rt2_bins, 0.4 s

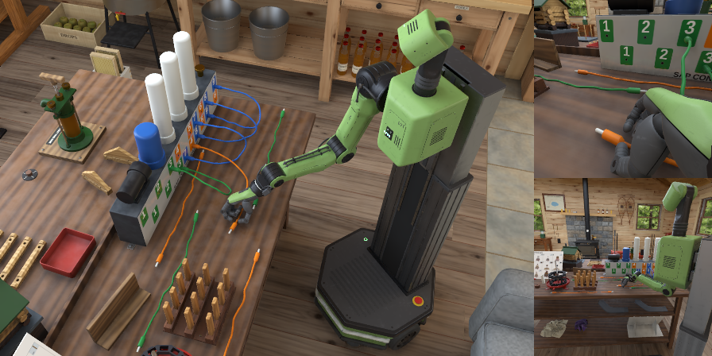R 569 -215 809, 40 38 -84, 72 -70 3, 9, tips 17 30 107, 18 64 108, 6 44 75, -10 40 66. Base. Camera 1033 779 2345, -33 -55 -76, -86 51 0

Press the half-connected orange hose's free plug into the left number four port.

0 129 129 119 130 134 126 231 128 128 128 128 128 128 128 128 128 128 128 128 128 128 128
